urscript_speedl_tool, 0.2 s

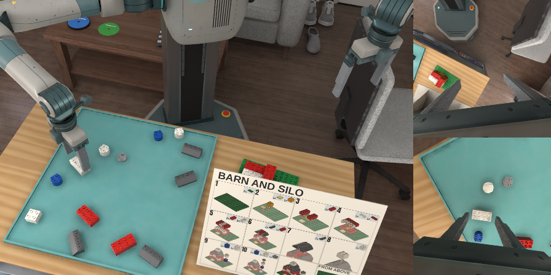R -342 1008 687, 0 100 0, 71 0 -70, 78. L 483 775 817, 0 100 0, 92 0 40, 128. Base. Camera 1064, 5 79 61, 100 -6 0

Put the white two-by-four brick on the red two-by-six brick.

speedl(in_tool([0.000, -0.004, 0.065, 0.00, 0.00, 0.00]), a=5) # right
rq_move(100) # right
speedl(in_tool([0.000, 0.000, 0.000, 0.00, 0.00, 0.00]), a=5) # left
rq_move(0) # left
set_base([0.000, 0.000, 0.00])
